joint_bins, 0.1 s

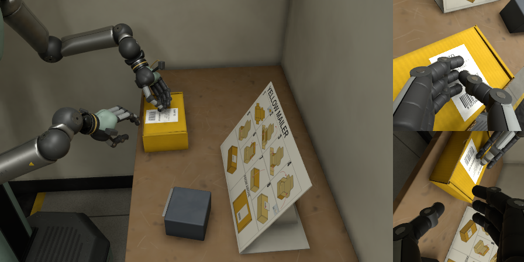R joints -2 4 -10 121 -68 -52 36, 473 20 155, 48 62 -62, 37 50 78, 40, tips 0 -30 145, 23 28 147, 0 28 146, -23 28 146. L joints 4 25 6 102 -70 -27 146, 559 205 105, 52 -56 -65, -51 -81 29, 0, tips 0 9 145, 23 -2 146, 0 -6 147, -23 0 145. Torso joints 817. Base. Camera 741 -887 942, -4 75 -66, 100 4 -2

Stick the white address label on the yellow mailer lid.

128 128 128 128 128 128 128 81 128 128 128 128 128 128 128 128 128 128 128 128 131 122 121 131 131 120 131 0 128 128 128 128 128 128 128 128 128 128 128 128 128 128 128 128
